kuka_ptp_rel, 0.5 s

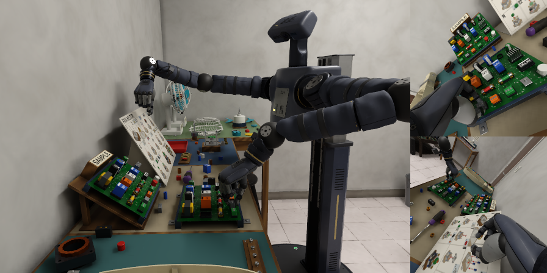R joints 95 24 -75 55 111 -82 -47, 644 -102 264, 0 0 -100, 18 98 0, 8, tips 15 31 124, 15 63 126, 7 44 74, -10 40 66, -21 39 59. L joints 45 93 -68 132 45 -45 52, 413 349 47, 1 1 -100, -99 10 -1, 0, tips 15 -35 124, 16 -56 125, 6 -45 64, -10 -43 57, -22 -42 52. Torso joints 635. Base. Camera 594 1064 401, -15 -97 -21, -99 16 -3

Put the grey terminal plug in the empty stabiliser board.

R: PTP_REL {A1 0.05, A2 -0.55, A3 -0.06, A4 -0.93, A5 -0.01, A6 -0.17, A7 -0.34}
L: PTP_REL {A1 -1.50, A2 -0.14, A3 -0.70, A4 -3.29, A5 4.53, A6 6.33, A7 -10.54}
L: GRIP(0.0)
L: SET_little({little_x -0.7, little_y -0.1, little_z -1.1})
